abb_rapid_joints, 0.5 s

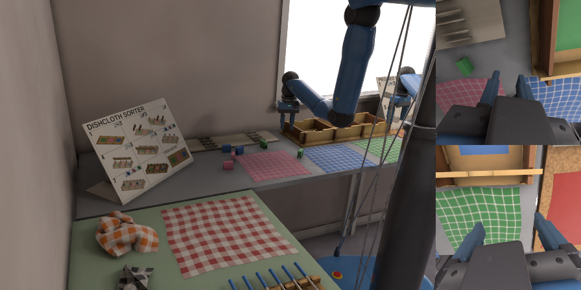R joints -8 7 106 0 -112 -22, 465 -164 112, 0 0 -100, 50 -86 0, 93. L joints 31 -2 114 0 -112 -30, 365 387 101, 0 -1 -100, 2 -100 1, 32. Torso joints 741. Base. Camera -1168 651 629, 92 4 -38, 4 -100 0
T_ROB_R: MoveAbsJ [-7.6,6.7,105.6,0.1,-112.0,-22.5], vmax, fine, tool0;
T_ROB_R: g_MoveTo 92.5;
T_ROB_L: MoveAbsJ [31.3,-2.2,114.0,0.5,-111.7,-29.9], vmax, fine, tool0;
T_ROB_L: g_MoveTo 32.2;
Set_torso [741.0];
Set_base [0.0,0.0,0.0];

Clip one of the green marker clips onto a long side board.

T_ROB_L: MoveAbsJ [41.2,1.3,109.1,-0.4,-110.3,-22.5], vmax, fine, tool0;
T_ROB_L: g_MoveTo 37.1;
